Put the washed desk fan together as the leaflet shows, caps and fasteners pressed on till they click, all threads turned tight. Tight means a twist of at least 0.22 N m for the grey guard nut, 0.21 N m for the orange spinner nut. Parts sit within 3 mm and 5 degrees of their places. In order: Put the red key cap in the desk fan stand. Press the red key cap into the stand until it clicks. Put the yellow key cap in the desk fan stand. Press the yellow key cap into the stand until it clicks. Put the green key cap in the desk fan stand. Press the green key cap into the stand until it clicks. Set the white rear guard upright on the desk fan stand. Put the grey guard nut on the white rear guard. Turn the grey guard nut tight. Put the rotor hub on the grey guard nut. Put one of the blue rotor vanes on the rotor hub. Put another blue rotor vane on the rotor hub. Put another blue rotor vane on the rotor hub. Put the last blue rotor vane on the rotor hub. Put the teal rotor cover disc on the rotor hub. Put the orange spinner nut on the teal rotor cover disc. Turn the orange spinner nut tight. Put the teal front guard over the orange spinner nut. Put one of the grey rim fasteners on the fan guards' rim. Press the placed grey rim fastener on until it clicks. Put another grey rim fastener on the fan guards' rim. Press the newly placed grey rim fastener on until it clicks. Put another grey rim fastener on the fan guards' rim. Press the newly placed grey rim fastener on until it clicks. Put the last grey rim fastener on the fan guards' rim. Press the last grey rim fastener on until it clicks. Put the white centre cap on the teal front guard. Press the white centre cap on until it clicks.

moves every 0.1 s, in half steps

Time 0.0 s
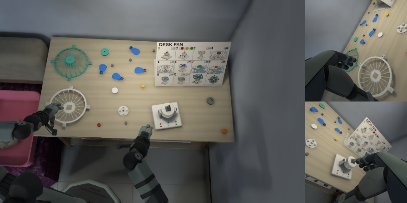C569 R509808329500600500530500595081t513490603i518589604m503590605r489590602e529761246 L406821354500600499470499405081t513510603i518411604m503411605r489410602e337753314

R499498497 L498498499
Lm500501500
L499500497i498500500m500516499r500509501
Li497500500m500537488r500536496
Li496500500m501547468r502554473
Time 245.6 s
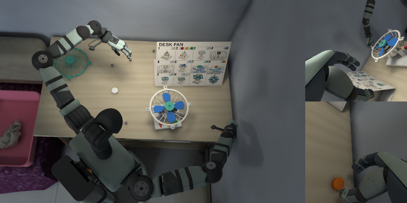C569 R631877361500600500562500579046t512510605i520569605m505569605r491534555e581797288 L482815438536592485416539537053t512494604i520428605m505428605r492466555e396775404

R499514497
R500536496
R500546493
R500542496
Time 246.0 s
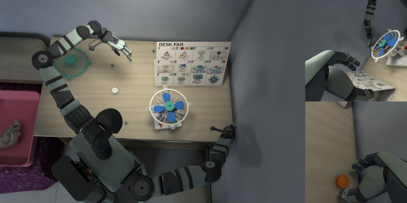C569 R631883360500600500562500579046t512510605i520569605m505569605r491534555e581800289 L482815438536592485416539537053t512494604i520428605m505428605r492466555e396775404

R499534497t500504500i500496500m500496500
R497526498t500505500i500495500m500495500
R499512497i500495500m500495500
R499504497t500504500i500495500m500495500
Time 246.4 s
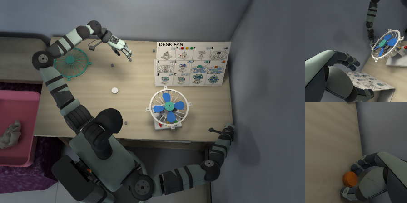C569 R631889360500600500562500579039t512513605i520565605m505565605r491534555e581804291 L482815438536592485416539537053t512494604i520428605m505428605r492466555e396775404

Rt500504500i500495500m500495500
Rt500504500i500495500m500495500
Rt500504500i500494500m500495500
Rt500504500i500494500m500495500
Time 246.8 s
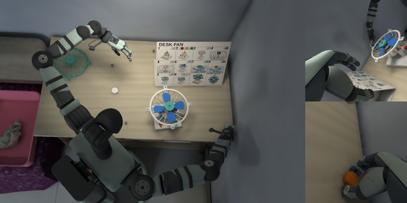C569 R631889360500600500562500579027t513518605i520558606m505558605r491534555e581804291 L482815438536592485416539537053t512494604i520428605m505428605r492466555e396775404

Rt500505500i500494500m500495500
Rt500501500i500498500m501500500
Rt501508498i500496499m500498499r500500499
Rt501515496i499494498m500495498r500500497
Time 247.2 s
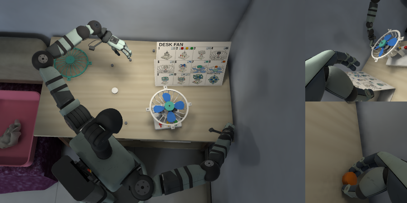C569 R631889360500600500562500579025t513519605i520556606m505556605r491534555e581804291 L482815438536592485416539537053t512494604i520428605m505428605r492466555e396775404

Rt502518495i499492497m500492497
Ri499491497
Rt501513497i499492498r500500498
R498478499500498500500t501512497m499493498r500500498
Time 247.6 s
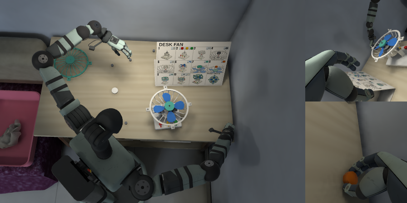C569 R631889360500600500562500579022t513521604i520555605m506556605r491534552e581804291 L482815438536592485416539537053t512494604i520428605m505428605r492466555e396775404

R497450498501492498500i499493498r500500498
R485428502501474498500r500500498
R466418505500452500500
R450420509502438501500m500494498r500501498
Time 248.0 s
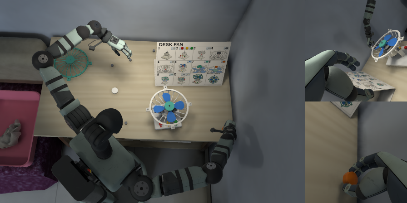C569 R628876361501600500546499589022t513520604i520555605m505555605r492534550e582795287 L482815438536592485416539537053t512494604i520428605m505428605r492466555e396775403

R442430511502434501500t501514496r500501498
R438442513502434501500t501516496i498492498m500493497e495472497
R439450514502434501500t502517496i498491498m500492497r500501499e494480506
R441458513502434501500r500501499e493484519
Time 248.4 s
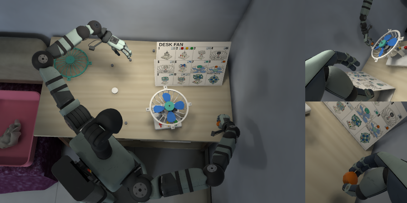C569 R615863365500600502499498600022t513521604i520555605m505555605r491535548e581788285 L482815438536592485416539537053t512494604i520428605m505428605r492466555e396775404

R441460513501434503500t502517495e489482529
R441464513501434503500t501514497i499492498m500493498r500501499e488484539
R443464512502434501500e485486543
R442468511502434501500t500512497i499493498m500494498e484490549
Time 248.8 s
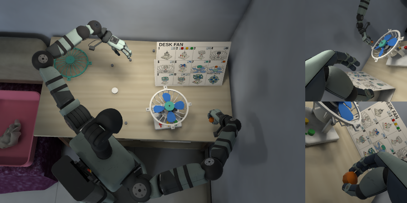C569 R603855368499600502452497588022t513520605i520555606m505555605r491536547e578783291 L482815438536592485416539537053t512494604i520428605m505428605r492466555e396775404

R442470511499434502500e481494554
R442470514499434502500
R441472513501434503500
R441474513501434503500
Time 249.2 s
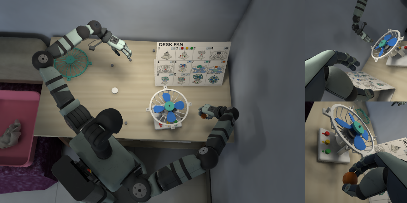C569 R590849371497600501416497555022t513520605i520555606m505555605r491537547e573781302 L482815438536592485416539537053t512494604i520428605m505428605r492466555e396775404

R441474513501434503500t501513497
R439476512501436503500
R439478512499436502500
R436478512500434500500
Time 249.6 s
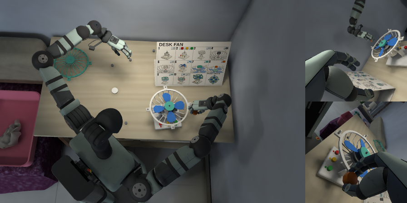C569 R577844374496600500401496510022t513520605i520555606m505555605r491537547e566781314 L482815438536592485416539537053t512494604i520428605m505428605r492466555e396775403

R432478515500434500500
R429478515501434503500
R427482516499434502500
R424486517499436502500
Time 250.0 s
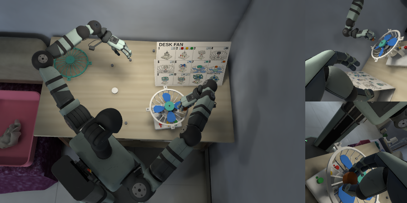C569 R563840378496600498408496461022t513520605i520555606m505555605r491537547e556781325 L482815438536592485416539537053t512494604i520428605m505428605r492466555e396775403

R420488516499438502500
R426496513499446502500
R439504512499458502500
R458510507501472503500t501514497
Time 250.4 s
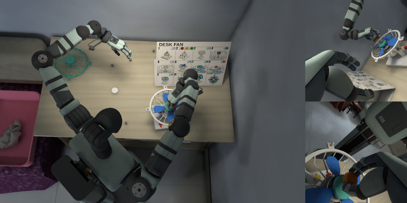C569 R547839382497600495430494429022t513520605i520555606m505555605r491537547e546782333 L482815438536592485416539537053t512494604i520428605m505428605r492466555e396775403

R475514503502482501500t501513497
R488514497500488500500
R495510497
R499506497500498500500
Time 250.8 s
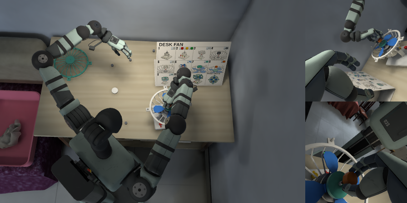C569 R544842383497600495438494422022t513520605i520555606m505555605r491537547e543783335 L482815438536592485416539537053t512494604i520428605m505428605r492466555e396775403

Re492502505
hold
hold
R500500496504500498500
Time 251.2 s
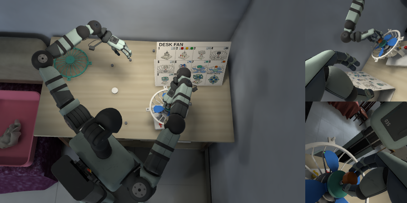C569 R544842383497600495438494422022t513520605i520555606m505555605r491537547e542783335 L482815438536592485416539537053t512494604i520428605m505428605r492466555e396775404

R503504495505500496500
R505504496505500496500
R503504495505500496500
R502504497
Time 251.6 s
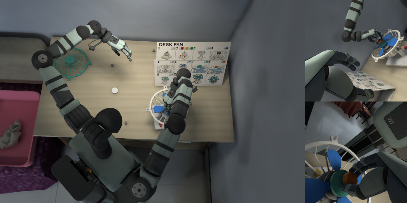C569 R544844383500600498438498422022t513520605i520555606m505555605r491537547e542781335 L482815438536592485416539537053t512494604i520428605m505428605r492466555e396775404

R499504497
R499504497
R500504496
R500506496
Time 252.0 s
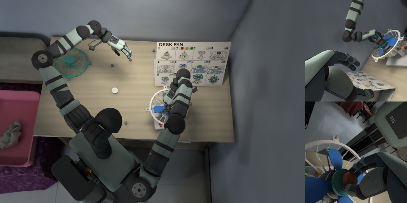C569 R545845383500600499438499422022t513520605i520555606m505555605r491537547e542781335 L482815438536592485416539537053t512494604i520428605m505428605r492466555e396775404

R499510494
R498508496
hold
Rt501514496
Rt501516496i499493498m500493497
